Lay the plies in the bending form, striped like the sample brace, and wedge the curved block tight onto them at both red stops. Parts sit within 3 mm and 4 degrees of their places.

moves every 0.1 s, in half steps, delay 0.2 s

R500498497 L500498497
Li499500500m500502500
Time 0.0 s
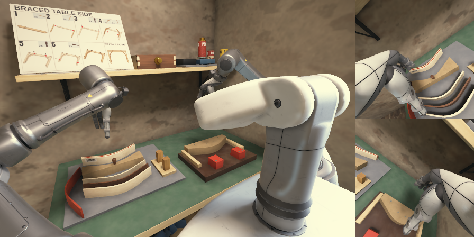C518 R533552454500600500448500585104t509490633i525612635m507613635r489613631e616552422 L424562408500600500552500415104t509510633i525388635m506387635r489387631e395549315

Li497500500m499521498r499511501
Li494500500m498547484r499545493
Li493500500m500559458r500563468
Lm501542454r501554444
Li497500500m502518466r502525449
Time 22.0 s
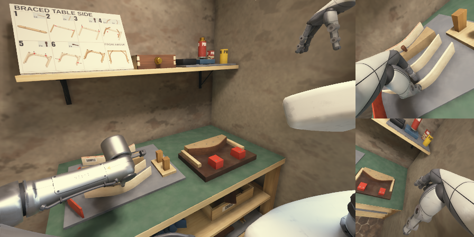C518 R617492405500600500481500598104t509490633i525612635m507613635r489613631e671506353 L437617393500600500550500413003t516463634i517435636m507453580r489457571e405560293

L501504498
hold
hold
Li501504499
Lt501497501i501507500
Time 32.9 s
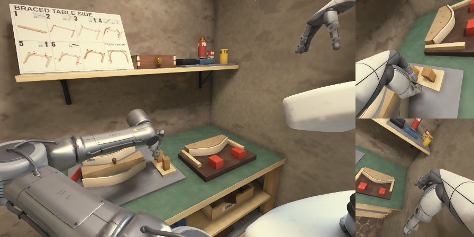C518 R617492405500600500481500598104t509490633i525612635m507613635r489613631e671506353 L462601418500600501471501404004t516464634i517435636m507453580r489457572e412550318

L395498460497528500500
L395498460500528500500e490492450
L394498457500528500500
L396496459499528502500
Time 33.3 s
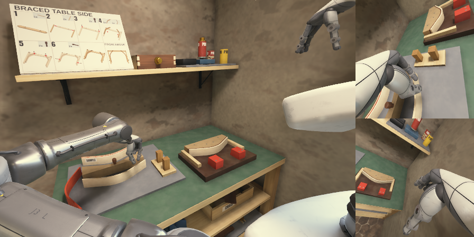C518 R617492405500600500481500598104t509490633i525612635m507613635r489613631e671506353 L440601410501600501452501412004t516464634i517435636m507453580r489457572e408549304

L396498459499528502500
L395500460499528502500
L395498460499528502500
L397498460499528502500
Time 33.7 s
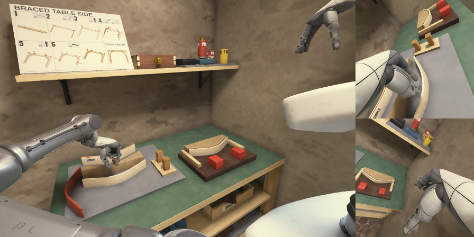C518 R617491405500600500481500598104t509490633i525612635m507613635r489613631e671506353 L420601403500600501438501422004t516464634i517435636m507453580r489457572e407549297

L397500460497528500500e502508523
L397500460497530500500
L402502461499532502500
L409508465499530502500
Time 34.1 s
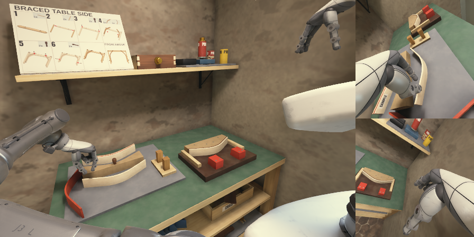C518 R617491405500600500481500598104t509490633i525612635m507613635r489613631e671506353 L398601394501600501423501436004t516464634i517435636m507453580r489457572e407551300

L427526472497522503500
L447542479497512503500
L472546487
L490538494
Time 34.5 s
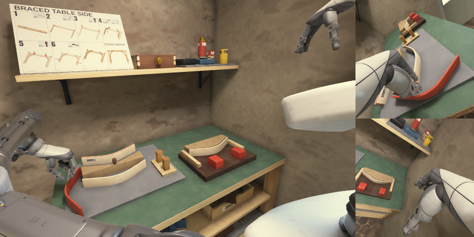C518 R617492405500600500481500598104t509490633i525612635m507613635r489613631e671506353 L382606388501600501414501449004t516464634i517435636m507453580r489457572e408556309

L500520497
hold
hold
hold
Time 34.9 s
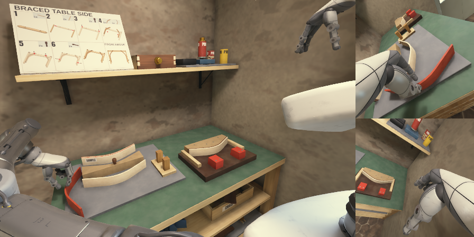C518 R617491405500600500481500598104t509490633i525612635m507613635r489613631e671506353 L380612388500600500414500450004t516464634i517435636m507453580r489457572e408559309

hold
hold
L506496500
hold
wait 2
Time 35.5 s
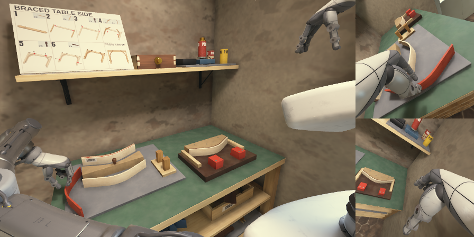C518 R617491405500600500481500598104t509490633i525612635m507613635r489613631e671506353 L380612388500600500414500450004t516464634i517435636m507453580r489457572e408559309

L504514498
L505528497
L505532497e500508503
L504524498
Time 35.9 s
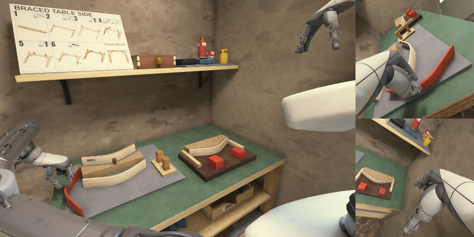C518 R617491405500600500481500598104t509490633i525612635m507613635r489613631e671506353 L381614388500600500414500450004t516464634i517435636m507453580r489457572e407560309

L504512498
hold
hold
hold
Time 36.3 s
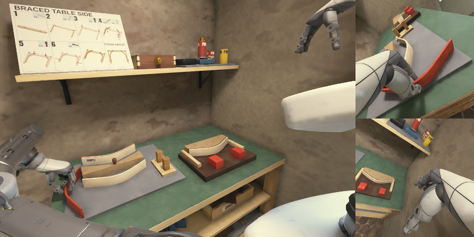C518 R617491405500600500481500598104t509490633i525612635m507613635r489613631e671506353 L381619388500600500414500450004t516464634i517435636m507453580r489457572e407560309

Lt500497500i500504500
Lt501496500i501506500
Lt501496500i501506500
Lt501496500i501506500
Lt501496500i501506499
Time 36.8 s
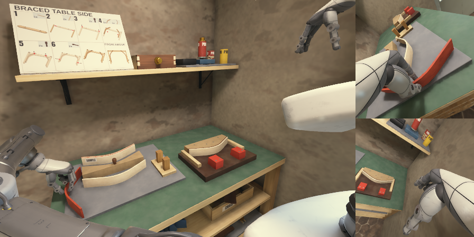C518 R617491405500600500481500598104t509490633i525612635m507613635r489613631e671506353 L381619388500600500414500450000t517461634i517440636m507453580r489457572e407560309

Lt500492497i501510496m500500499r500500499
Lt503476490i505525488m500500497r500500497
Lt505462479i508537477m500500496
L503484497t505459477i509539474r500500497
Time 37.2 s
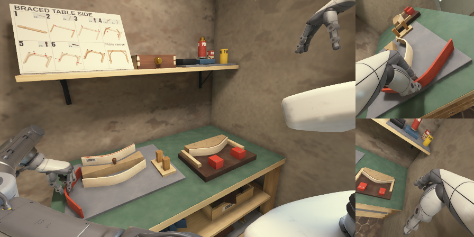C518 R617491405500600500481500598104t509490633i525612635m507613635r489613631e671506353 L381619388500600500414500450000t517459634i518443635m507453579r489457570e407560309

L503462497t505460477i509540474m500500497r500500497
L506432500t505460478m500500497r500500497
L512406502t505461478m500500497r500500497
L528398508500498500500t505461478m500500497r500499497
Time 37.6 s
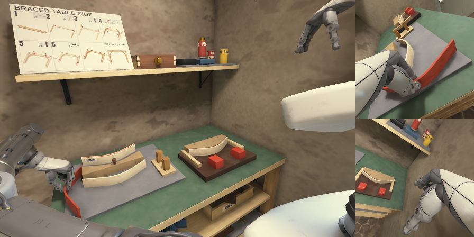C518 R617491405500600500481500598104t509490633i525612635m507613635r489613631e671506353 L381612388500600500414500450000t517457633i518442635m507453575r489456566e407558308

L548412515500492500500t505461478m500500497r500499497e505464488
L568438521500482500500t505461478m500500497r500499497e499468473
L584464527500472500500t505461478m500500497r500499497e498474459
L598482533500468500500t505461478i509541473m500499497
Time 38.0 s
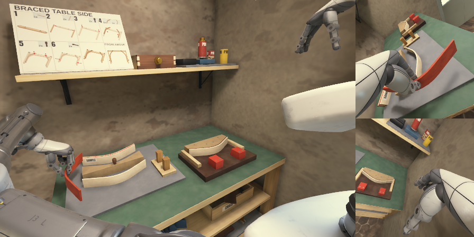C518 R617491405500600500481500598104t509490633i525612635m507613635r489613631e671506353 L388595391500600500416500446000t517457633i518443635m507453572r489456563e408551305

L606492535501466498500t505461478r500499499
L611498537503468500500t505461478m500499498r500499499
L612500538503468500500t505461478m500499499
L612498538503468500500t505461478
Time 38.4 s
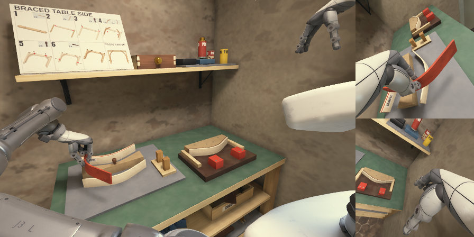C518 R617491405500600500481500598104t509490633i525612635m507613635r489613631e671506353 L408592398499600499430499428000t517457633i518443635m507452569r489454561e408547297

L611498539501468498500t505461478
L613500541501468498500t505461478e507492529
L612500538503468500500t505461478
L612498538503468500500t505461478
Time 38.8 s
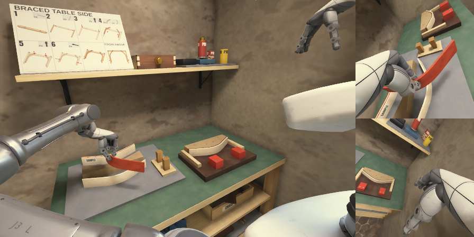C518 R617491405500600500481500598104t509490633i525612635m507613635r489613631e671506353 L434592407499600499451499413000t517457633i518443635m507451568r489454560e408546300

L612500538503470500500t505461478
L611498539503470500500t505461478
L609498538503468500500t505461478
L609498538501468498500t505461478e534496589
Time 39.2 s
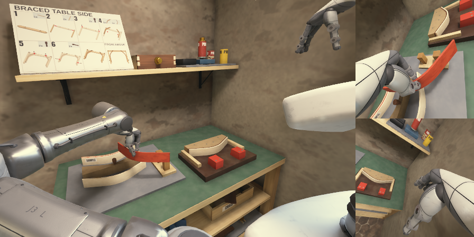C518 R617491405500600500481500598104t509490633i525612635m507613635r489613631e671506353 L454592415499600500469499405000t517457633i518443635m507451568r489454560e411546312

L611498537500468500500t505461478
L611498537502468501500t505461478
L608498537502468501500t505461478
L608498537500468500500t505461478
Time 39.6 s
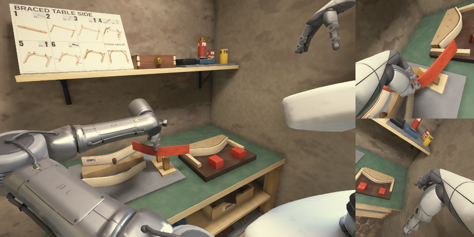C518 R617492405500600500481500598104t509490633i525612635m507613635r489613631e671506353 L480592424498600500495499400000t517457633i518443635m507451568r489454560e419545331

L608498537500468500500t505461478e583490600
L608498537503468500500t505461478e594488596
L609496538503468500500t505461478e602490590
L608498537502470501500t505461478e612494585
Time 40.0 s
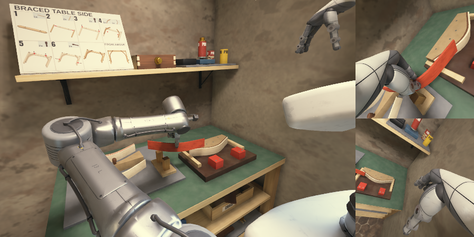C518 R617492405500600500481500598104t509490633i525612635m507613635r489613631e671506353 L500592432498600499516499401000t517457633i518443635m507451568r489454560e436543352

L608498537502470501500t505461478e620496578
L608498537500468500500t505461478e626494568
L606498535500468500500t505461478
L606498535502470501500t505461478
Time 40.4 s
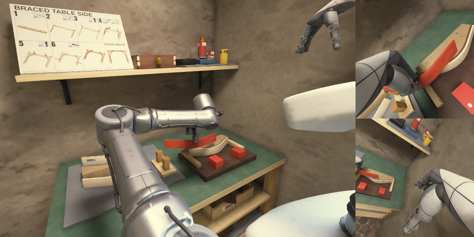C518 R618492405500600500481500598104t509490633i525612635m507613635r489613631e671506352 L523592440498600499538500407000t517457633i518443635m507451568r489454560e461541369

L606498535502470501500t505461478
L596504532502472501500t505461478
L574516524503476500500t504461478e614514518
L547526516503484500500t504461478e577520511
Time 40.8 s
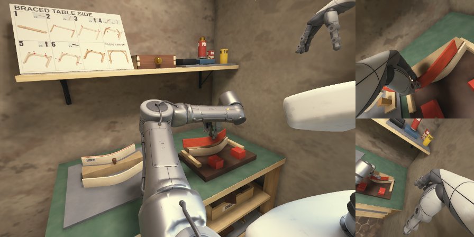C518 R618492405500600500481500598104t509490633i525612635m507613635r489613631e671506353 L545592448498600497558499418000t517457633i518443635m507451568r489454560e490543377

L520532507t504461478e536524507
L504526501t504461478
L498512499t504461478
Lt504461478
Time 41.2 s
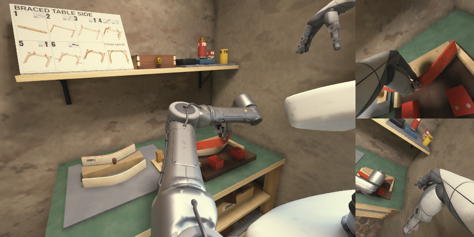C518 R617492405500600500481500598104t509490633i525612635m507613635r489613631e671505353 L555599452498600498566500424000t517457633i518443635m507451568r489454560e500546379

Lt504461478
Lt504461478
Lt504461478
Lt504461478
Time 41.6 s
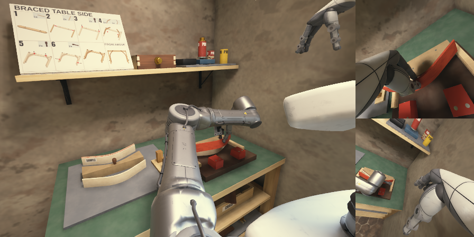C518 R618492405500600500481500598104t509490633i525612635m507613635r489613631e671505352 L555599452498600498565500424000t517457633i518443635m507451568r489454560e500547379

L493498496t504461478
L493498496t504461478
Lt504461478
Lt504461478
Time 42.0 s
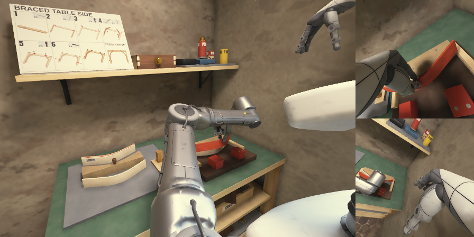C518 R618492405500600500481500598104t509490633i525612635m507613635r489613631e671505353 L554599452498600498565500424000t517457633i518443635m507451568r489454560e499547379

Lt504461478
Lt504462478
L500506497499498502500t504462478
L501522498497494503500t504462479
L503534500496494505500t504462479
L503536500498494506500t504462479
L504532501499494504500t504462479
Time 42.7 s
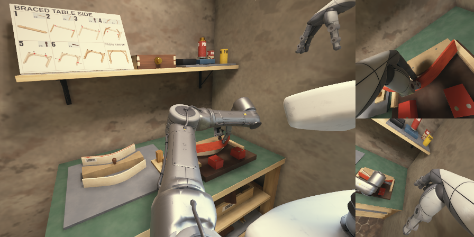C518 R618492405500600500481500598104t509490633i525612635m507613635r489613631e671505353 L554603452496600496568500426000t517457633i518442635m507451568r489454560e502549380

L503528500500496500500t504462479
L501522498503500497500t504462479
L497518495505500494500t504462479
L494518495506500492500t504462479
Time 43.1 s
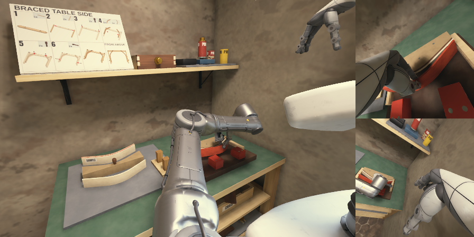C518 R618492405500600500481500598104t509490633i525612635m507613635r489613631e671505353 L556610453495600496569500428000t517457633i518442635m507451568r489454560e504553380

L494516495506500492500t504462479
L495512493t504462479
L497504495t504462479
Lt504462479
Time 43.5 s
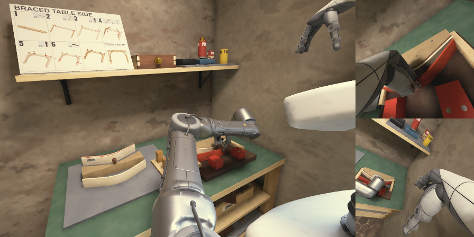C518 R617492405500600500481500598104t509490633i525612635m507613635r489613631e671505353 L555613452500600500569500428000t517457633i518442635m507451568r489454560e500555381

Lt504462479
Lt504462479
Lt501479491i504523489
Lt500499500i500501500
Lt500501500i500499500
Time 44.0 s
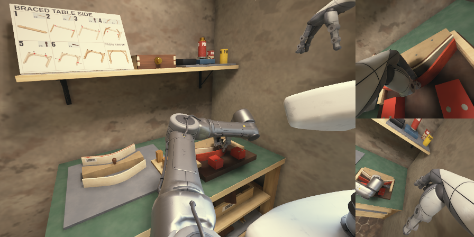C518 R618492405500600500481500598104t509490633i525612635m507613635r489613631e671505353 L555614452499600500569500428000t517458633i518443635m507451568r489454560e500556381

hold
Lt500500499i500499499
hold
Lt499503499i499495499m500500501r500500501
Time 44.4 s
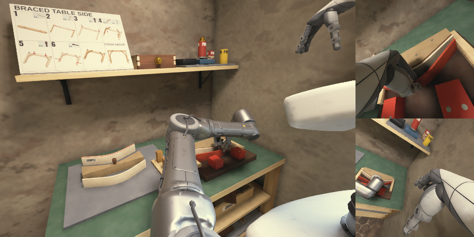C518 R618492405500600500481500598104t509490633i525612635m507613635r489613631e671505353 L555614452500600500569500428000t517460634i518441636m507451568r489454560e500556381

Lt499504500i499494500m500499504r500502505
Lt499504501m500502507r500501506
Lt500501501m500504506r500501506
L498486496501506498500t500500501i500500501m500501506r500501506e498486499
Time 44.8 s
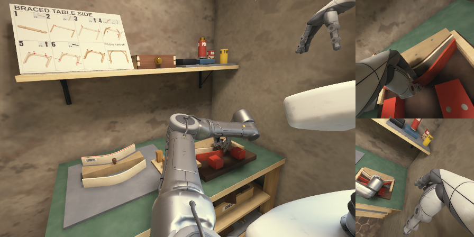C518 R618492405500600500481500598104t509490633i525612635m507613635r489613631e671505353 L555614452500600500569500428005t516464633i517435635m507451572r489455564e500556381

L500464494501514498500i500501500m500500506r500501505e490476497
L503458487500520500500m500499504
L509474474500522500500
L513492466500522500500m500500501
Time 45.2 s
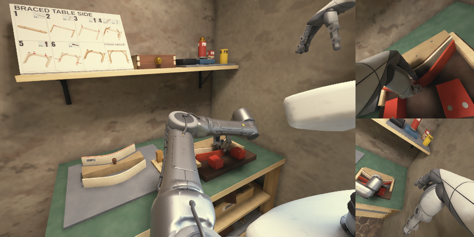C518 R618492405500600500481500598104t509490633i525612635m507613635r489613631e670505353 L555609452500600500565500424004t516464634i517435636m507453579r489456570e497551380

L514498462500522500500
L512510468498518499500
L504528480
L490530502
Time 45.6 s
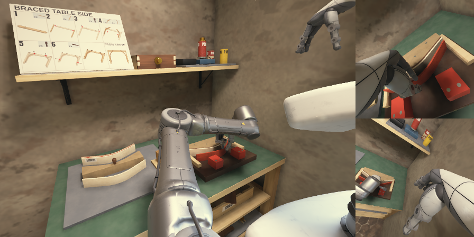C518 R618492405500600500481500598104t509490633i525612635m507613635r489613631e671506353 L558608445500600500551501414004t516464634i517435635m507453580r489456571e492551379

L474516528
L466504540e494504500
L469500537
L478500523i499498501
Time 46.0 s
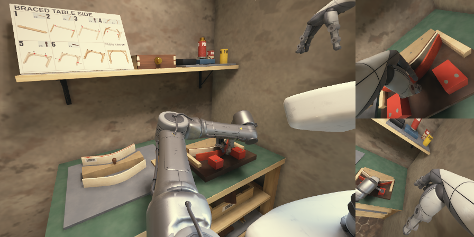C518 R618492405500600500481500598104t509490633i525612635m507613635r489613631e671505353 L555613449500600499550500413003t516464634i517436635m507453580r489456571e490553380

L489500509
Li499497501
Li499496501
Li499495501
